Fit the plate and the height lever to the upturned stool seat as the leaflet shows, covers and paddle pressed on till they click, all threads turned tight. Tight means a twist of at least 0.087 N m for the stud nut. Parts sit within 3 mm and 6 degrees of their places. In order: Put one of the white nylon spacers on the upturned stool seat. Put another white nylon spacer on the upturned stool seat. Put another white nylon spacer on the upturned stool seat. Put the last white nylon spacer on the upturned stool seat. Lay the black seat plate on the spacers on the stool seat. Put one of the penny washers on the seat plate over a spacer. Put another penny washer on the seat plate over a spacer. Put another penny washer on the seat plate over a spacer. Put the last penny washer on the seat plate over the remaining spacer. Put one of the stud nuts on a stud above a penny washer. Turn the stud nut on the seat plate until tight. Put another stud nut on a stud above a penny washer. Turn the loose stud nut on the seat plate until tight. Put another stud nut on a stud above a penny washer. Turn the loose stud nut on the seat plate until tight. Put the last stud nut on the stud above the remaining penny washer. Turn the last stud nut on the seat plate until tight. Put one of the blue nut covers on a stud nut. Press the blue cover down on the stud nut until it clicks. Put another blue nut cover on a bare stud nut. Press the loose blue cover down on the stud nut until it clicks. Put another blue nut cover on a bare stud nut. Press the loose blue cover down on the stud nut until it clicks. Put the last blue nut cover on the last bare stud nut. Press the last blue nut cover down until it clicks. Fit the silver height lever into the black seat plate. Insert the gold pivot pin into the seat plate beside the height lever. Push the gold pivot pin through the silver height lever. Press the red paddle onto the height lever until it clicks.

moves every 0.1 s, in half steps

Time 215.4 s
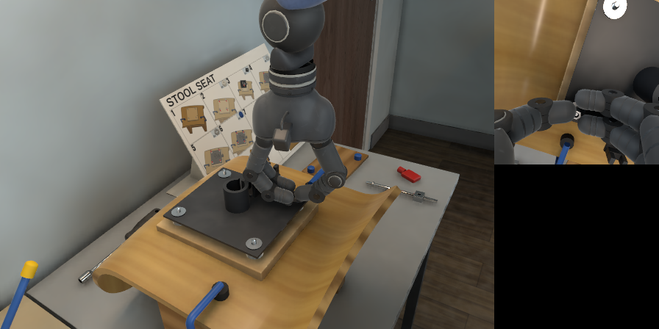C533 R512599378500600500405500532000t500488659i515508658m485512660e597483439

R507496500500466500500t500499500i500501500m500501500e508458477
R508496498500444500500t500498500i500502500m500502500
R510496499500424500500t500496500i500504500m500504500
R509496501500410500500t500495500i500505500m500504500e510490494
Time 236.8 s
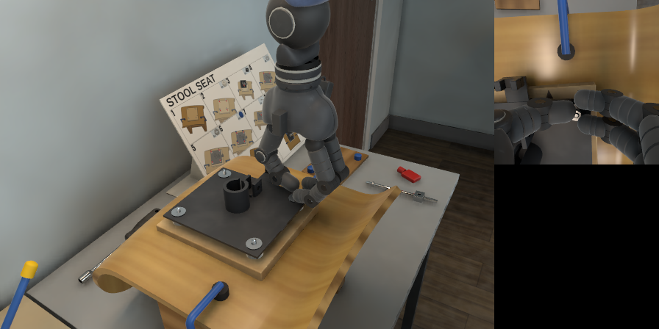C533 R514600381500600500569500428000t500487659i515507658m485512661e602471433

R507498495503596499500
R506498494501594498500
R504498493500594500500
R504498493502596501500
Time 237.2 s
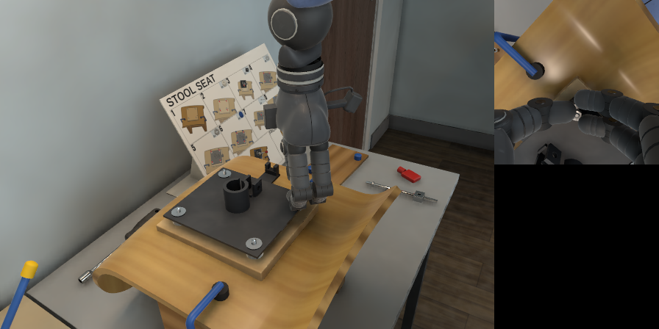C533 R515600380500600500505500400000t500488659i515507658m485513661e601474435

R501498494502594501500e494512506
R500498493500594500500
R499498495500594500500
R499498495500596500500t500503498m500491496
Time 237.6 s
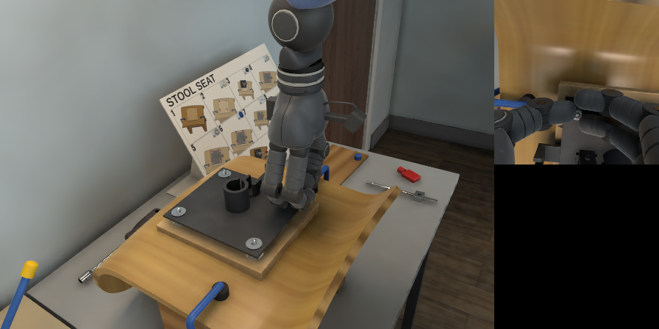C533 R514600379500600500440500420000t500488658i515507658m485513661e600476436

R498498496500596500500e492512507
R498498496500594500500
R497498498502596501500
R497500498502596501500
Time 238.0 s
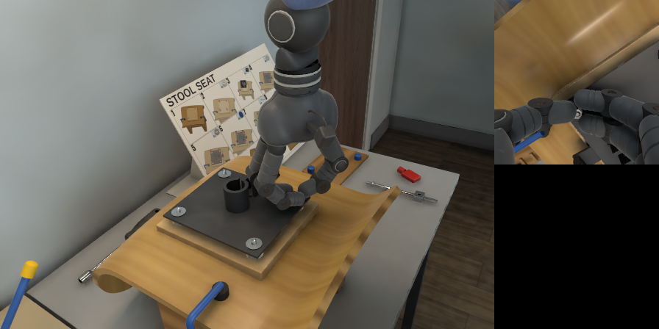C533 R513600378500600500402500480000t500488659i515507658m485513662e598479438

R496500500500596500500
R496498500500580500500t500504498i500499499m500492495
R498496499500542500500
Rt500506497i500499500m500495497
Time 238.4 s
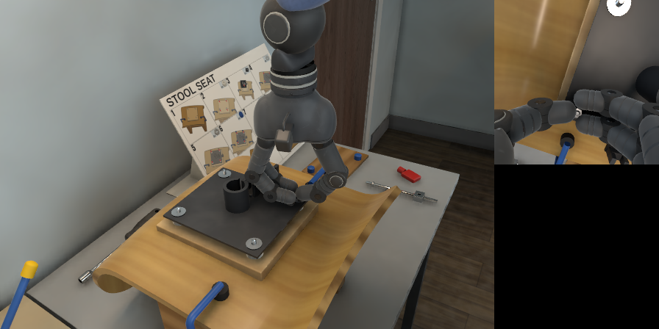C533 R512600378500600500405500532000t500488658i515506658m485510661e597481439

hold
hold
R501496498502494501500t500505497
R502496497502484501500t500501499i500504501m500499498
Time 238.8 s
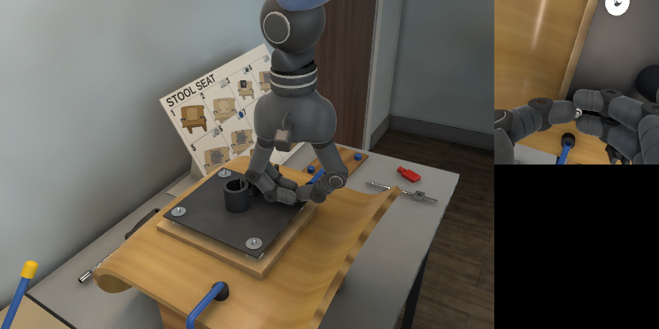C533 R512600378500600500405500533000t500488658i515506658m485510661e597481439

R502496497500464500500t500496500i500508502m500504499e504494498
R504496498500444500500t500494500i500510502m500506499
R506496497500424500500i500507501
R510496499498408499500
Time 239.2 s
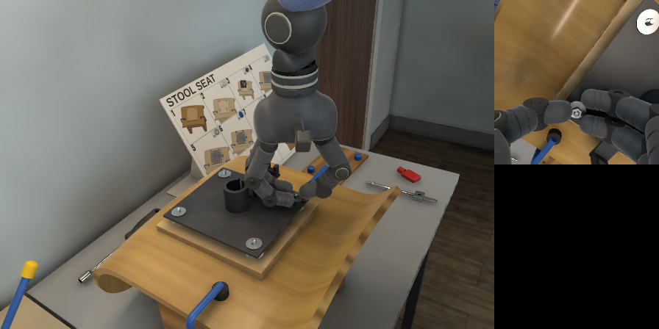C533 R513600378500600500400500495009t500483658i515515660m485515660e597479438

R509496501498404499500e513490498
R508498502499406502500e512490495
R508498502500406500500e509490496
R508496502500406500500e507492495
